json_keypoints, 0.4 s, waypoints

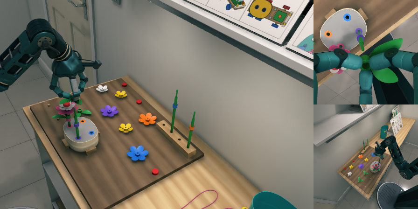R 375 -86 1052, -1 -14 -99, -92 -39 6, 13, tips 0 -14 136, 13 7 135, -13 7 136. Base. Camera 119 -850 1634, 49 62 -61, 82 -58 7
{"arm": {"points": [376.5, -69.0, 1170.5, 390.2, -79.1, 1050.6, 360.4, -91.9, 1052.7], "thumb": [0.0, -14.4, 135.8], "index": [12.7, 7.4, 134.8], "middle": [-12.6, 7.3, 136.1]}, "base": [0.0, 0.0, 0.000]}

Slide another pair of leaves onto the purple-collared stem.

{"arm": {"points": [375.7, -68.9, 1121.8, 384.2, -81.1, 1002.3, 365.8, -88.8, 1003.5], "thumb": [0.0, -8.7, 131.8], "index": [3.8, 2.4, 128.0], "middle": [-2.6, 3.3, 129.1]}}
